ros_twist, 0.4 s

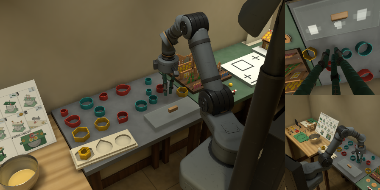R 551 -206 67, -1 1 -100, -34 94 1, 19. Base. Camera -233 677 944, 59 -53 -61, -68 -73 -2

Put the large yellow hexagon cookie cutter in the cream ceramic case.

twist: {linear: {x: 0.007, y: -0.189, z: -0.025}, angular: {x: 0.00, y: -0.02, z: 0.22}}
gripper: {position: 0.016}
cmd_vel: {linear: {x: 0.000, y: 0.000}, angular: {z: 0.000}}
